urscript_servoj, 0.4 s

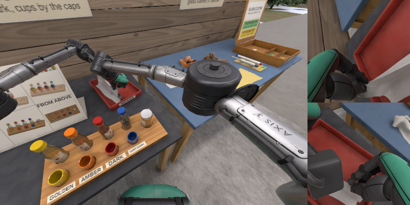R joints 98 -16 -95 52 58 -74 114, 592 210 96, 8 39 -92, 85 -51 -14, 0, tips 17 42 125, 28 50 125, 7 51 127, -11 43 56, -22 42 51. L joints 93 39 -84 55 73 -52 -31, 736 335 100, 22 46 -86, -77 63 14, 0, tips 14 -38 126, 24 -48 125, 7 -48 126, -10 -44 55, -22 -42 51. Torso joints 219. Base. Head 0 38. Camera 153 0 448, 68 0 -73, 0 -100 0
servoj([1.7049, -0.2729, -1.6510, 0.9051, 1.0179, -1.2918, 1.9821]) # right
rq_move(255) # right
set_thumb([0.017, 0.042, 0.125]) # right
set_index([0.028, 0.050, 0.125]) # right
set_middle([0.007, 0.051, 0.127]) # right
set_ring([-0.011, 0.043, 0.056]) # right
set_little([-0.022, 0.042, 0.051]) # right
servoj([1.6318, 0.6834, -1.4713, 0.9657, 1.2760, -0.8992, -0.5357]) # left
rq_move(255) # left
set_thumb([0.014, -0.038, 0.126]) # left
set_index([0.024, -0.048, 0.125]) # left
set_middle([0.007, -0.048, 0.126]) # left
set_ring([-0.010, -0.044, 0.055]) # left
set_little([-0.022, -0.042, 0.051]) # left
set_torso([0.219])
set_base([0.000, 0.000, 0.0000])
set_head([0.0007, 0.6648])

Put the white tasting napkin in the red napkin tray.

servoj([1.6196, -0.2625, -1.6372, 0.8828, 0.8746, -1.2850, 1.9598]) # right
rq_move(254) # right
set_thumb([0.019, 0.075, 0.109]) # right
set_index([0.020, 0.037, 0.119]) # right
set_middle([0.005, 0.033, 0.116]) # right
set_ring([-0.011, 0.043, 0.055]) # right
set_little([-0.021, 0.041, 0.051]) # right
servoj([1.5670, 0.6332, -1.4546, 0.8970, 1.2829, -0.7792, -0.5389]) # left
set_thumb([0.017, -0.061, 0.117]) # left
set_index([0.021, -0.039, 0.122]) # left
set_middle([0.005, -0.038, 0.121]) # left
set_little([-0.021, -0.042, 0.051]) # left
set_base([0.000, 0.000, -0.0001])
